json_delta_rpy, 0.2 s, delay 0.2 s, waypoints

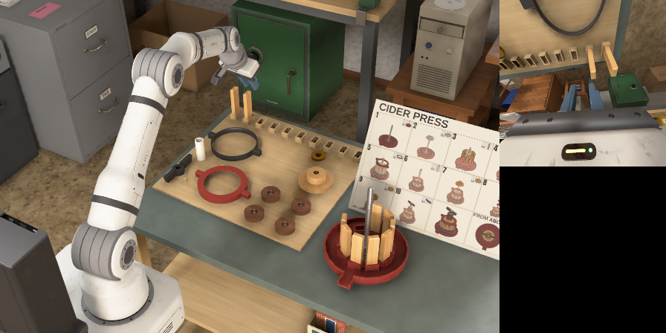R 826 105 165, 45 -5 -89, 9 100 0, 23. Base. Camera -603 -826 1303, 63 42 -65, 52 -85 -5

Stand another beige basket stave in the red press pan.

{"arm": {"position": {"x": 11.9, "y": 24.3, "z": -16.9}, "rotation": {"roll": 0.0, "pitch": 0.0, "yaw": 3.6}}, "base": {"forward": 0.0, "left": -0.1, "turn_left": 0.0}}
